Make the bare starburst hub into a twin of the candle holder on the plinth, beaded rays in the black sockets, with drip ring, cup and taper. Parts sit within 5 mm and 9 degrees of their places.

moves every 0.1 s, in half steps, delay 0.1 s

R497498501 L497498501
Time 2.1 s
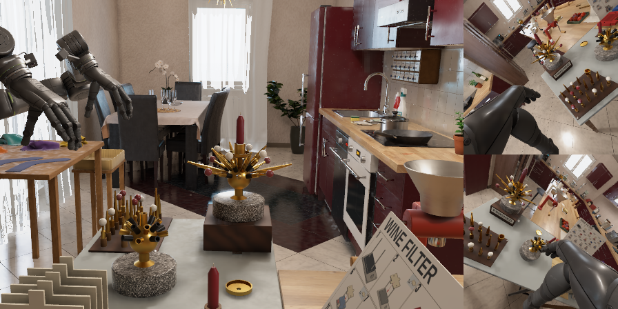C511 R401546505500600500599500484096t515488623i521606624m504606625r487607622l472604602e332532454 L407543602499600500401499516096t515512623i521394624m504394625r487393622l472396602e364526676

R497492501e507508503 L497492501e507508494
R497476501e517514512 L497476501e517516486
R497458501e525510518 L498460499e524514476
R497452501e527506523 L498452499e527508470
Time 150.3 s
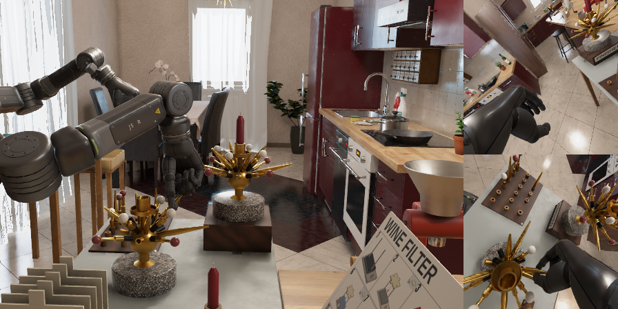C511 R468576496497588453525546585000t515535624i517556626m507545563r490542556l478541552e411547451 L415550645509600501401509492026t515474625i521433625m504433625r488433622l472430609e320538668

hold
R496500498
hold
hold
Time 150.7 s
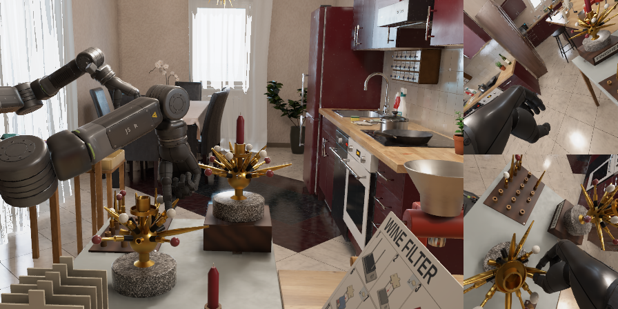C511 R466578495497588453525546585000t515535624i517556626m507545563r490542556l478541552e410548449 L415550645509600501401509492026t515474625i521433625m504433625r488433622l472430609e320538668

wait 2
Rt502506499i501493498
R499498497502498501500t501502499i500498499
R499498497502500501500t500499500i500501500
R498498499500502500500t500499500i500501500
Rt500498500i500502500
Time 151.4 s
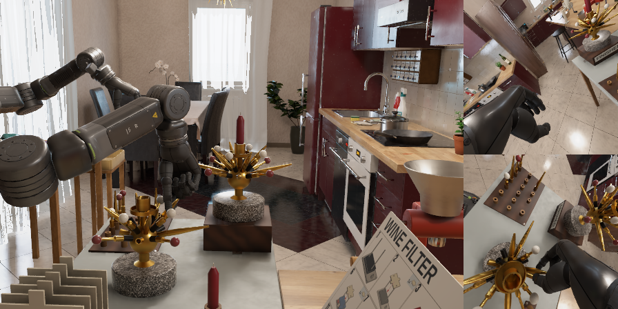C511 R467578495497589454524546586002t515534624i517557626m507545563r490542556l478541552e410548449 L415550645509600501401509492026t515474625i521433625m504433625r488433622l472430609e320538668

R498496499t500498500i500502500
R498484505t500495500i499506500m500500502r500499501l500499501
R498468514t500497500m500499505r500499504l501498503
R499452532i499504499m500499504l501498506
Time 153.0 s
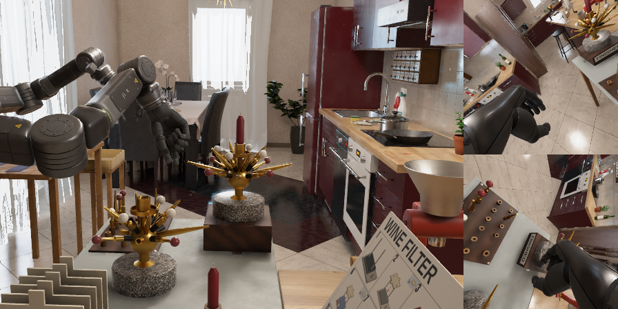C511 R461562543530585456541530586009t515529624i515564625m506543573r490540566l479539560e416542475 L415550645509600501401509492026t515474625i521433625m504433625r488433622l472430609e320538668

R471538575502508461500
R471544570502510461500
R468550567500512461500
R465558563499512462500
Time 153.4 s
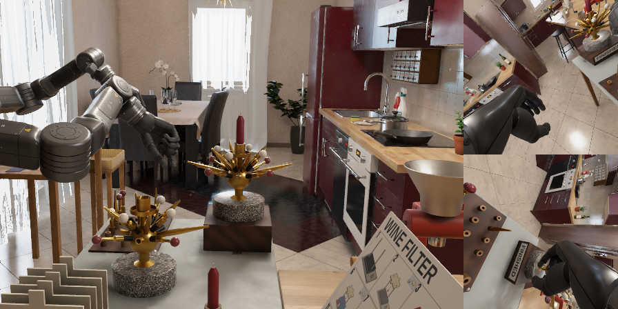C511 R457569559549574455552517584010t515529624i515564625m506544574r490540566l479539560e416547485 L415551645509600501401509492026t515474625i521433625m504433625r488433622l472430609e320538668

R463562558499512464500
R462572551500512471500
R463578543501510478500e475540557
R470574528e478534538
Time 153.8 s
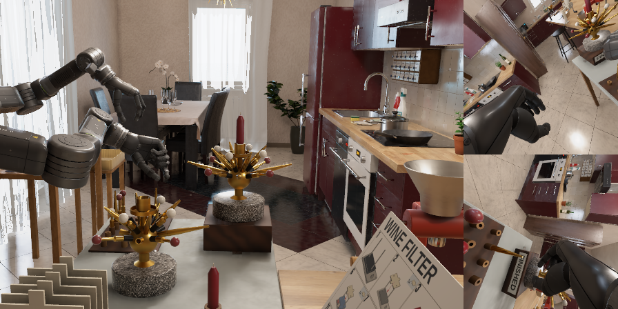C511 R450582571562561450561503579010t515529624i515564625m506544574r490540566l479539560e412555498 L415551645509600501401509492026t515474625i521433625m504433625r488433622l472430609e320538668

R478564514500502496500
R488552503
R496538498
R499520497
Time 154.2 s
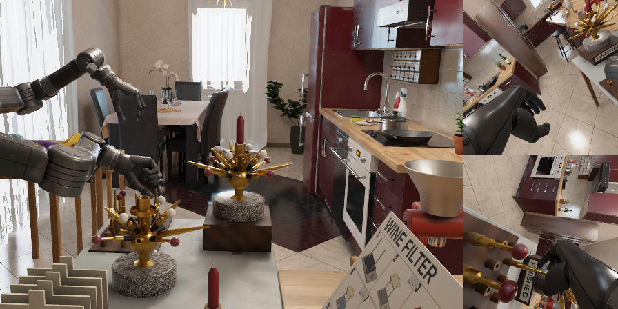C511 R445595576563557448564500577010t515529624i515564625m506544574r490540566l479539560e408562504 L415550645509600501401509492026t515474625i521433625m504433625r488433622l472430609e320538668

hold
hold
hold
R498498495500498500500t500505500i501496500
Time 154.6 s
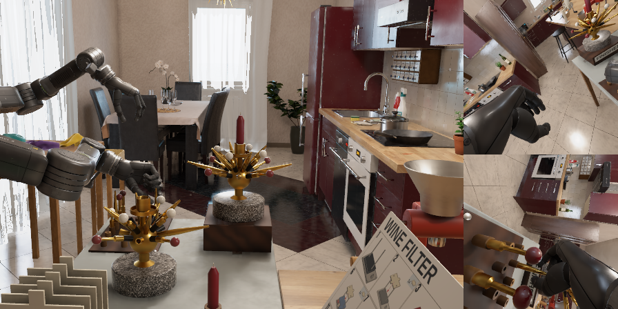C511 R446598576563557448563500577010t515529624i515564625m506544574r490540566l479539560e408563504 L415550645509600501401509492026t515474625i521433625m504433625r488433622l472430609e320538668

R500498496501496498500
R500498496501498498500t500505500i500496500
R499496497t500504500i500496500
R498496499500502500500t500504500i500496500
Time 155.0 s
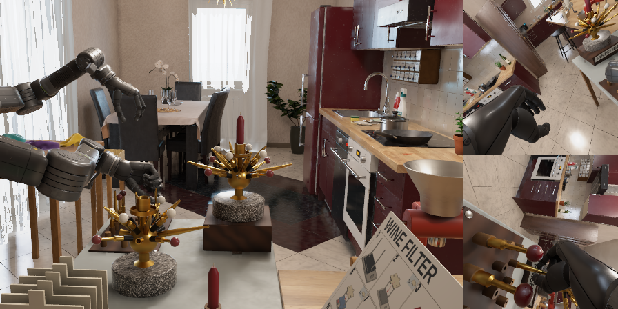C511 R446598575564557449562500578002t515535624i516560625m506544574r490540566l479539560e408563503 L415550645509600501401509492026t515474625i521433625m504433625r488433622l472430609e320538668

Rt500504500i501496500
R499498497t500501500i500499500
Rt500505498i500495498m500500499r500500499l500500499
Rt501508497i501492497m500500497r500500497l501500497
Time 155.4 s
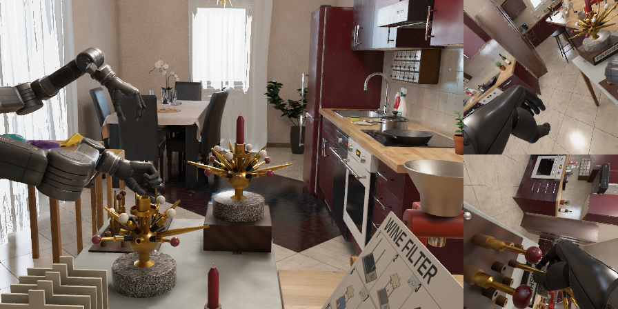C511 R446598576564557448563500578000t515536625i516558626m506544574r490540566l479539560e408563503 L415551645509600501401509492026t515474625i521433625m504433625r488433622l472430609e320538668

hold
Rt500508498m500500497r500500497l501501497
R497496497m500500497r500500497
R497484497m500500497l500500498
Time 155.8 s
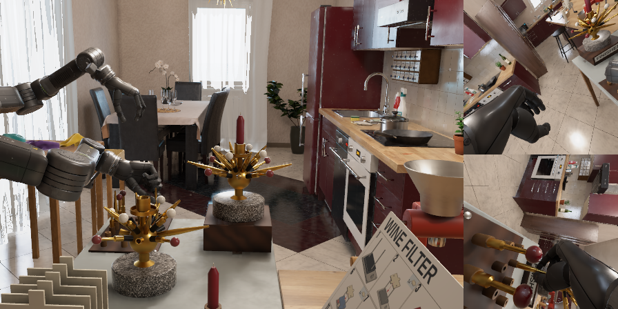C511 R446598576564557449563500578000t515537624i516557625m507544571r490540562l479540556e408563503 L415550645509600501401509492026t515474625i521433625m504433625r488433622l472430609e320538668

R499466497m500500497r500500497l500500498
R500446496
R499430493502500501500t501508497m500500497r500501497l500501498
R502412481506502501500e517460486
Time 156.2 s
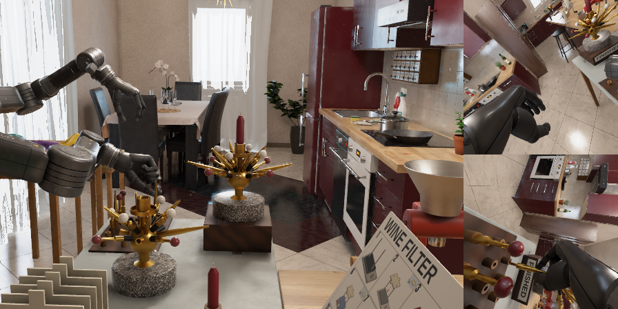C511 R446591575564557449563500578000t515538624i516557625m507544567r490540559l479540554e409561503 L415551645509600501401509492026t515474625i521433625m504433625r488433622l472430609e320538668

R505400469510502502500m500500497l500501498e521456472
R507394455518504504500r500501499l500501499e523456460
R507396446524506504500e520464450
R507400440531508505500e517472444
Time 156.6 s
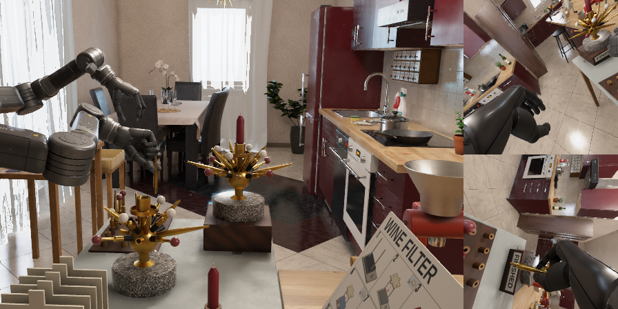C511 R447572569562563453564494576000t515538624i516557625m507544564r490541557l478541552e413553497 L415551645509600501401509492026t515474625i521433625m504433625r488433622l472430609e320538668

R508406438534510507500e513480442
R509414436537510506500
R510418434539510506500
R510420430538510508500
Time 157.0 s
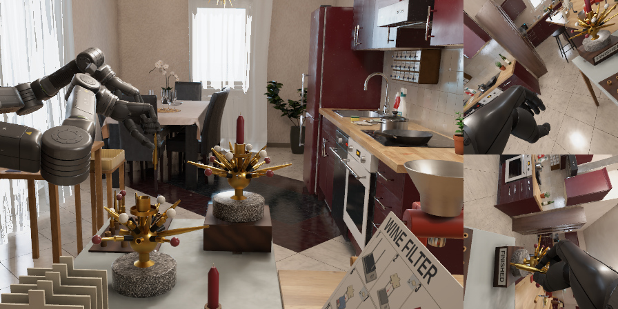C511 R448554558557575467569479569000t515538624i516557625m507544564r490542557l478541552e416549485 L415551645509600501401509492026t515474625i521433625m504433625r488433622l472430609e320538668

R508422424536510507500
R509426416536510507500
R510428410536512507500
R510432404536512507500e490494425
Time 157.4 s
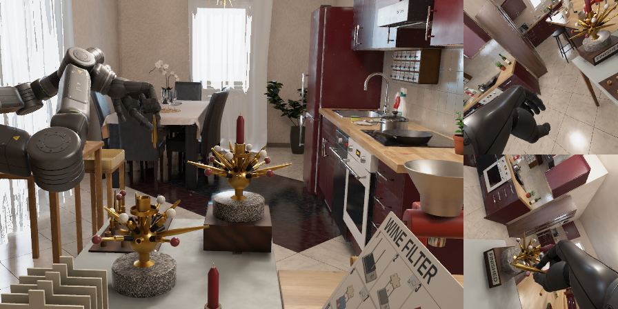C511 R450539543550585484575466557000t515538624i516557625m507544564r490542557l478541552e415548472 L415550645509600501401509492026t515474625i521433625m504433625r488433622l472430609e320538668

R508438399532510508500
R508446394532510508500
R507454391530510507500
R507468387529510509500
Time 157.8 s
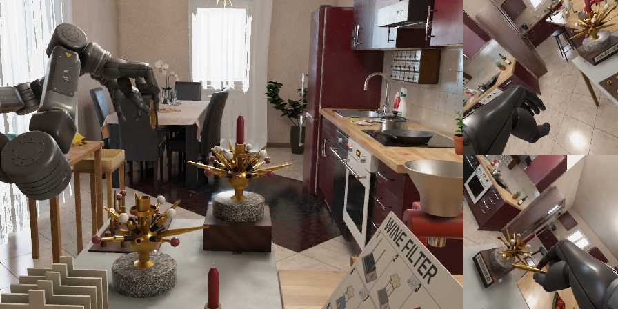C511 R452528524545589501581459542000t515538624i516557625m507544564r490542557l478541552e413547457 L415550645509600501401509492026t515474625i521433625m504433625r488433622l472430609e320538668

R507480382527510508500
R507494382525508507500
R504508383524508506500
R503524387521508507500
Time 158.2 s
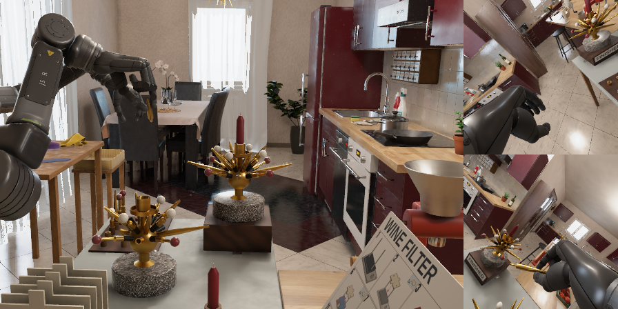C511 R454525501541590516585456529000t515538624i516557625m507544564r490542557l478541552e404552440 L415550645509600501401509492026t515474625i521433625m504433625r488433622l472430609e320538668

R501538391518510508500
R500550397518508508500
R497560404516508507500
R496570412515508507500
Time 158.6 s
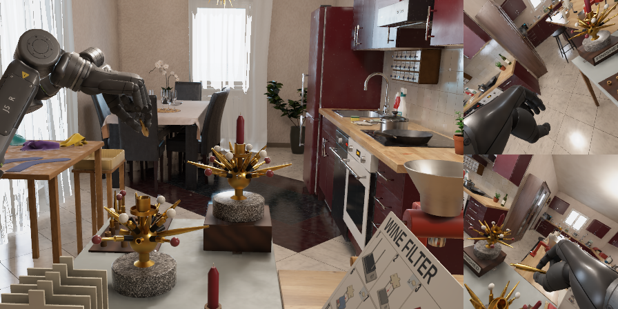C511 R454533480537589526589458518000t515538624i516557625m507544564r490542557l478541552e388559423 L415550645509600501401509492026t515474625i521433625m504433625r488433622l472430609e320538668

R497580420512508508500e420570482
R496588426510506507500
R496594435507506508500
R495600443504504506500
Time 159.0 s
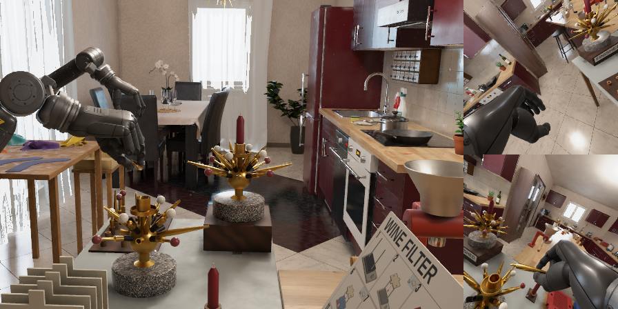C511 R453549465535588532591460510000t515538624i516557625m507544564r490542557l478541552e371572418 L415550645509600501401509492026t515474625i521433625m504433625r488433622l472430609e320538668

R494602451503504503500
R493600462501502503500
R494596473
R495584487
